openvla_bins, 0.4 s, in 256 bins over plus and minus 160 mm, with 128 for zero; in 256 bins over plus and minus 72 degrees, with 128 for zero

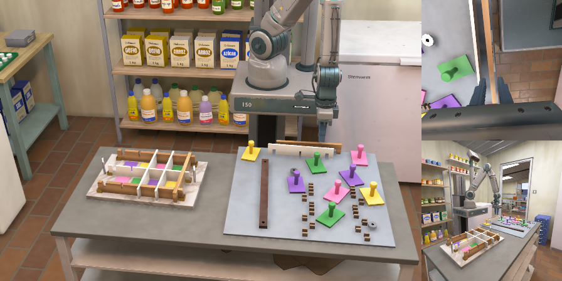R 377 -16 1742, 3 84 54, 14 -54 83, 22. Base. Camera 1009, -3 -84 -54

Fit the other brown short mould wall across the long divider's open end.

129 130 129 128 128 128 50 128 128 128
